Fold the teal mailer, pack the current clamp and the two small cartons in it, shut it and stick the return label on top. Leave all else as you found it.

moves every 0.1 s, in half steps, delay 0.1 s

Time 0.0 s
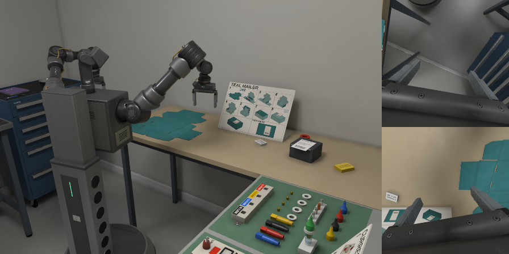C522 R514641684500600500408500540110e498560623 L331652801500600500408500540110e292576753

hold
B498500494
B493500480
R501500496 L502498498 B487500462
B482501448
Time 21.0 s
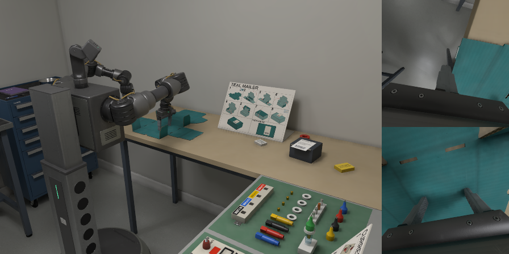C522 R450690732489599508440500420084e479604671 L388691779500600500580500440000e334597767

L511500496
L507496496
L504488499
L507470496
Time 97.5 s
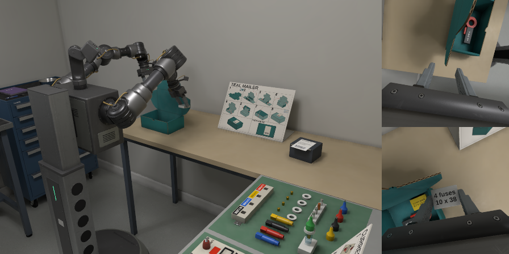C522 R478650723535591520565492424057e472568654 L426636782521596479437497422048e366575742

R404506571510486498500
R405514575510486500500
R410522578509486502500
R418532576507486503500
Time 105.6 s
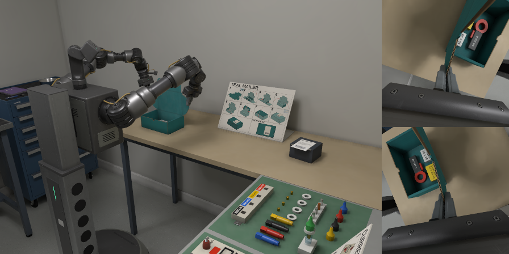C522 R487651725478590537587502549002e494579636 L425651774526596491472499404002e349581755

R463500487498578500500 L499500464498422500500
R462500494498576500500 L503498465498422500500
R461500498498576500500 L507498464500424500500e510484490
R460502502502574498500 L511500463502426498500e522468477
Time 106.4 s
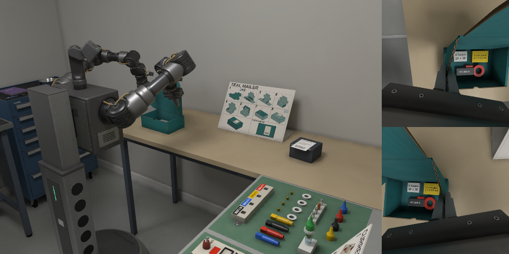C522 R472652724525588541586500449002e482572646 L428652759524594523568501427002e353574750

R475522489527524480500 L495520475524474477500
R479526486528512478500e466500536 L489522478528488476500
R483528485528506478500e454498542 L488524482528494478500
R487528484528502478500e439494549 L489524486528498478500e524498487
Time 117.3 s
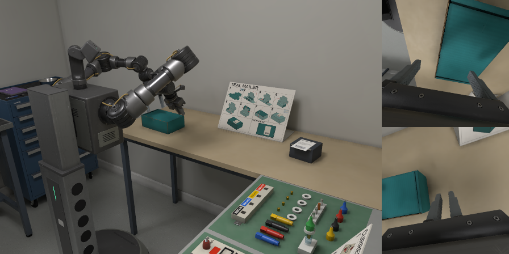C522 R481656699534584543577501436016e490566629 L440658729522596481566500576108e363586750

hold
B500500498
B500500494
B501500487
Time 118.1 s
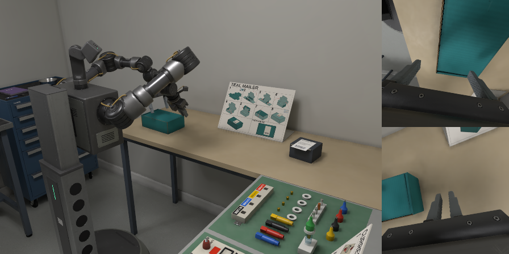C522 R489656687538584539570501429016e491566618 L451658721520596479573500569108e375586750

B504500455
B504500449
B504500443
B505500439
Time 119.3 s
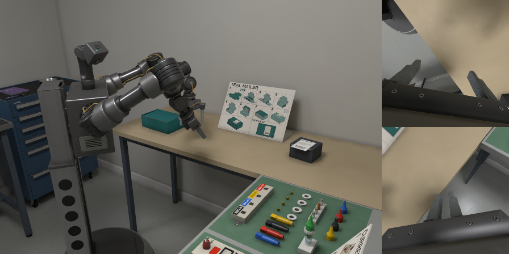C522 R509656604554584510517501401016e471566545 L498659653505596471599500515108e453586719

B507499417
B507499417
B507499417
B507499419
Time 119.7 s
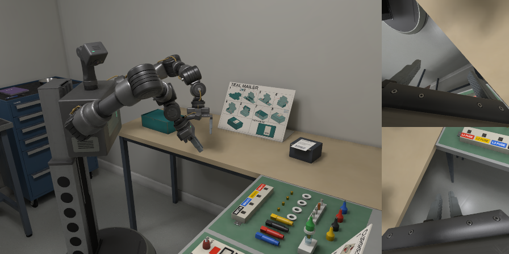C522 R502656568554584496491501400016e451566520 L504658618497596471599500490108e477586693

B506499422
B506499424
R498498500 B506499427
B506499431
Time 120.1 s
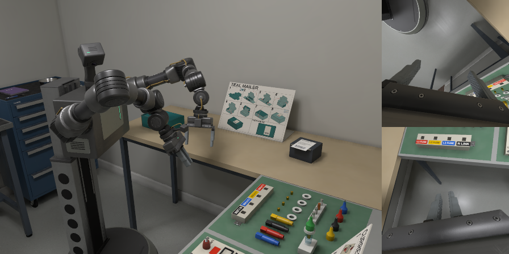C522 R488656537552584484468501405016e427566503 L501658586490596472594500467108e493586665

B505499435
B505499439
B505499444
R500498502 B504499450
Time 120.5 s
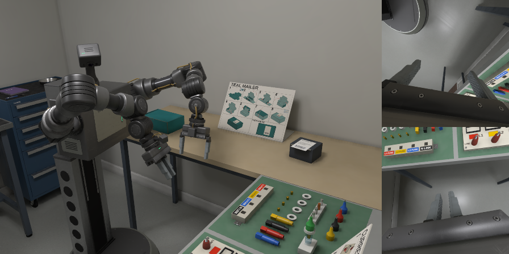C522 R470656513548584473449501414016e405566493 L493658558485596475585500448108e501586640

L500500502 B503500455
L501500504 B503500459
R500500502 B503500466
B502500473
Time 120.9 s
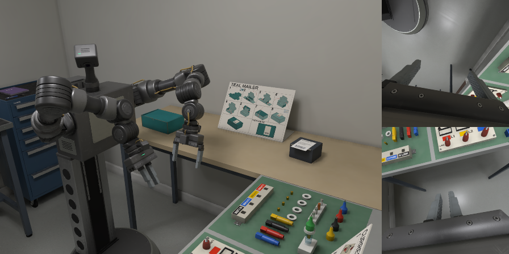C522 R459656503544584468440501420016e390566490 L486658545482596477579500439108e503586623

B502500480
B501500486
R503498504500498500500 L503500504 B500500493
hold
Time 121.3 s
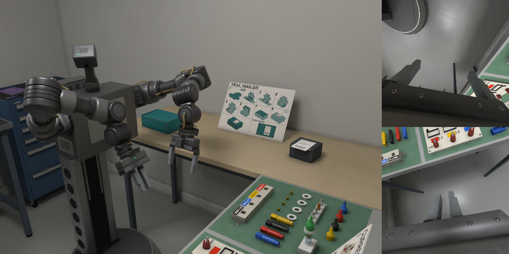C522 R454656499543584467437502422016e384566489 L483659540481596478576500436108e504586617

L500498502
R500500500
hold
hold
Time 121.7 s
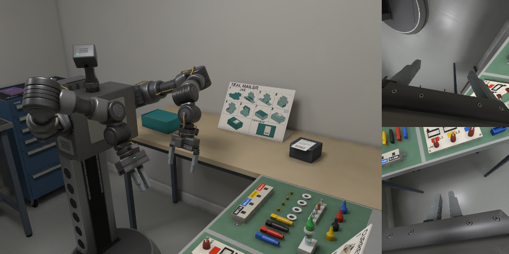C522 R454656499543584467437501422016e384566489 L483658540481596478576500436108e504586617

hold
L507500505500498498460
L548506523499490484460
L590514541498480470460
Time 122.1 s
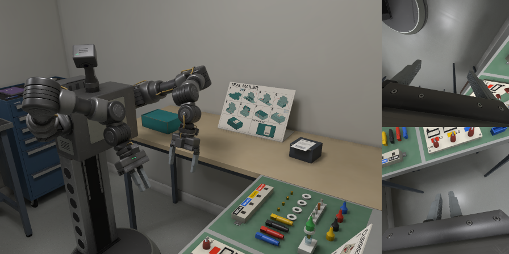C522 R454656499543584467437502422016e384566489 L490659543490597476579493440084e505586619

L611516553498476462460
L613514554498476460460
L611512553498476462460e512488536
L611512551498476462500
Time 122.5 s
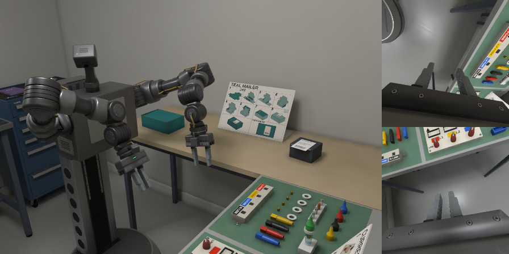C522 R454656499543584467437501422016e384566489 L512662553519595476584471453037e509584629

L611510551498476460500
L611510555498474460500
L612510557498474462500
L611510555498476460500e508512511
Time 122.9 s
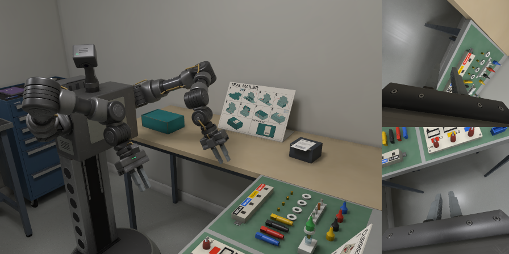C522 R454656499543584467437501422016e384566489 L536665565549585481579447469026e511586634

L609510555500476459500e507516503
L609508555500474459500e508524500
L610508557498474460500e507528496
L610508557498474460500e507532494
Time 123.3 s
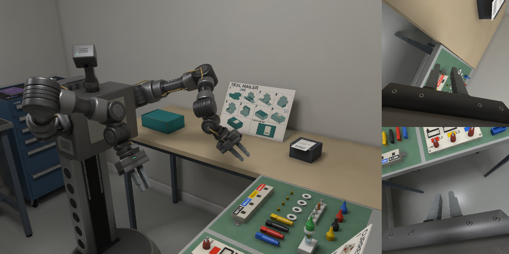C522 R454656499543584467437501422016e384566489 L563667579577563493562423485026e513590635

L608508559498474460500e508540490
L606506558498476460500e507544486
L605506556498476460500e511562492
L603506554498476460500e514582499
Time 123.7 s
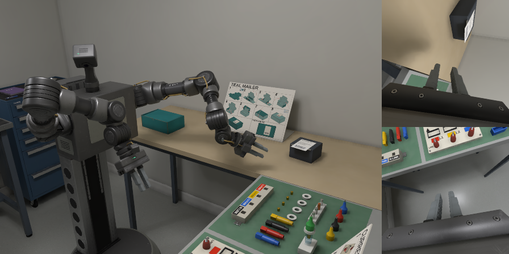C522 R454656499543584467437501422016e384566489 L583668589591542506542409495026e515600633

L602508557498476460500e513592505
L600508559498476462500e507590507
L591506557499478464500e499578494
L578504549499480467500
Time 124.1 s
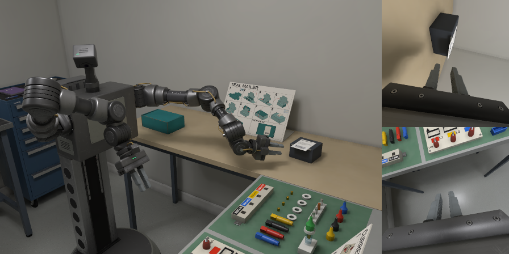C522 R454656499543584467437501422016e384566489 L605670602596515523515401501026e517619633

L544502524498490480500
L513498505
L500498500500500498500
hold
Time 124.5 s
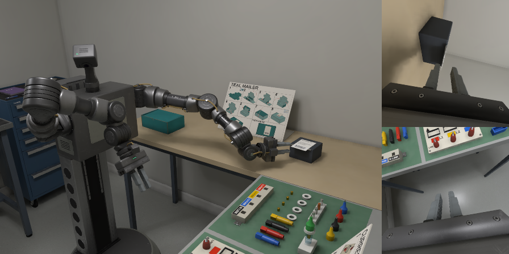C522 R454656499543584467437501422016e384566489 L611670606596507528506400502026e516624631

hold
hold
hold
L500498498
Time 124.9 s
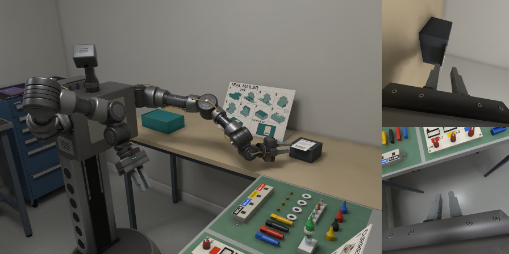C522 R454656499543584467437501422016e384566489 L611670605596507528506400502026e516624630

hold
L502500498
hold
hold
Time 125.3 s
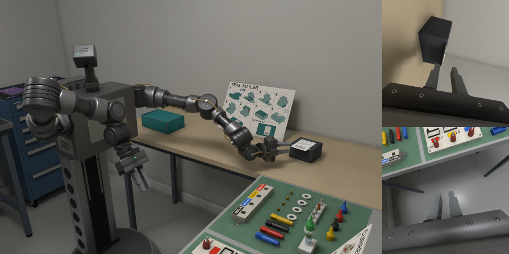C522 R454656499543584467437501422016e384566489 L611670605596507528506400502026e515624630

hold
L531506512e501516504
L561512520e495536497
L563512520e493542493
L545508511e493534495
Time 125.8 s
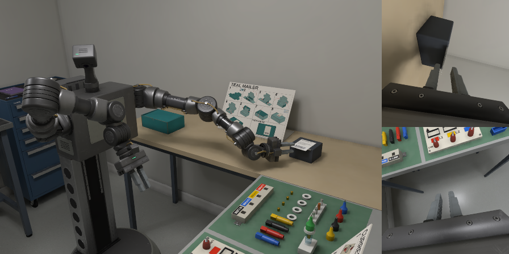C522 R454656499543584467437501422016e384566489 L619671608596507528506400502026e514631629

L521502504e495520497
hold
hold
hold
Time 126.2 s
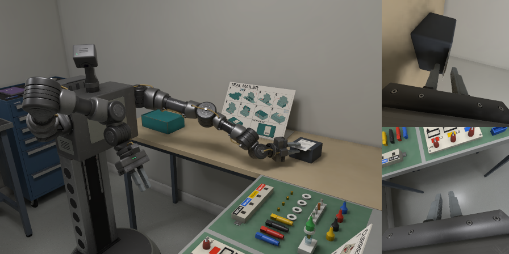C522 R454656499543584467437501422016e384566489 L623672609596507528506400502026e514633629

hold
hold
L500500500500500500474
hold
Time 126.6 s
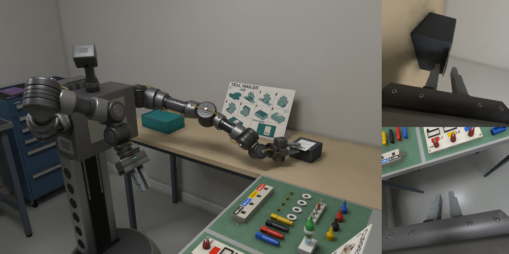C522 R454656499543584467437501422016e384566489 L623672609596507528506400502025e514634629

hold
hold
hold
hold
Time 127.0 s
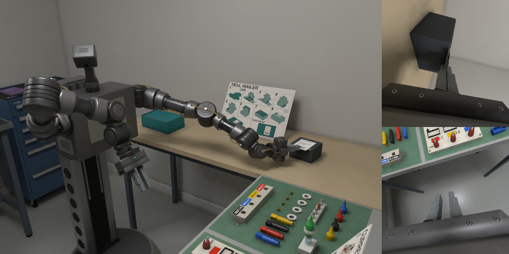C522 R454656499543584467437501422016e384566489 L623672609596506528506400502000e514634628

hold
hold
L500500500
L500494500499500504500
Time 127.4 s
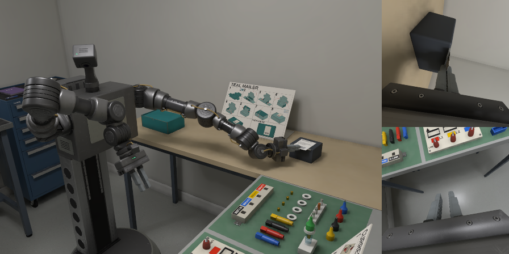C522 R454656499543584467437501422016e384566489 L623672609596506528506400502000e514634628

L500486502497500507500
L500480502495500507500
L500474502493500506500
L503468504491500508500
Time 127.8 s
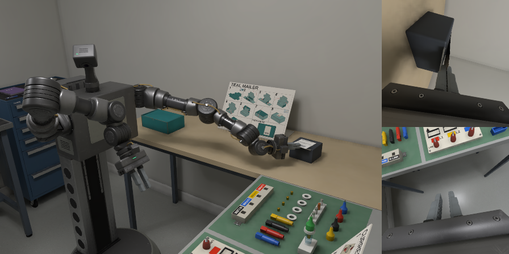C522 R454656499543584467437501422016e384566489 L624668609595511527510401506000e516628631

L505466503493500507500
L503466505495500507500
L503466505
L503464505500500500500
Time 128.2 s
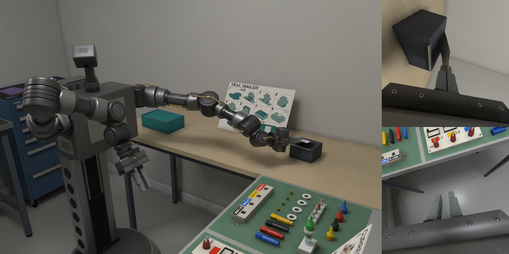C522 R454656499543584467437501422016e384566489 L624660610595517527515402510000e517620635

L503474504502500498500
hold
hold
hold
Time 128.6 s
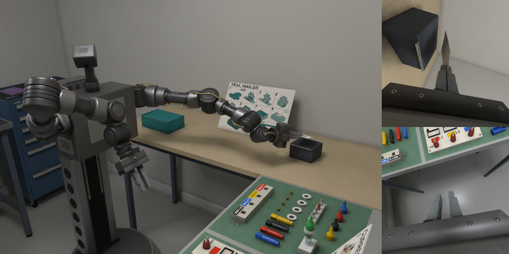C522 R454656499543584467437501422016e384566489 L625657610595516527514401509000e518619636

L477492478500516500500
L453486459500532500500e514436567
L440482457498538500500e512428569
L428484448500546502500e507436582
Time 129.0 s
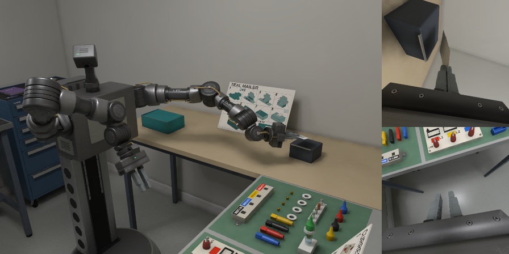C522 R454656499543584467437501422016e384566489 L615654602599516505515401506000e520608647

L412482432500556502500e504446599
L398480423498564502500e499458604
L392478422498568502500e497480595
L388476423498568500500e495500587
